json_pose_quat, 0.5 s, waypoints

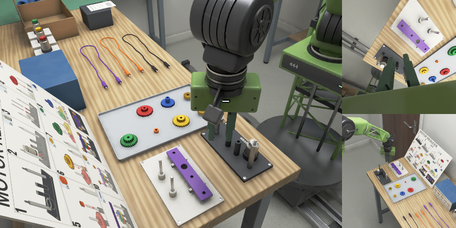R 807 145 116, -1 0 -100, 73 -68 -1, 22. Camera 1102 401 514, -44 -62 -66, -80 60 -4
{"arm": {"position": [0.807, 0.145, 0.116], "rotation": [0.002, -0.917, -0.399, 0.003], "gripper": 0.022}}

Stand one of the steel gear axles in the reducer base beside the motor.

{"arm": {"position": [0.911, 0.130, 0.081], "rotation": [0.000, -0.770, -0.638, 0.002]}}
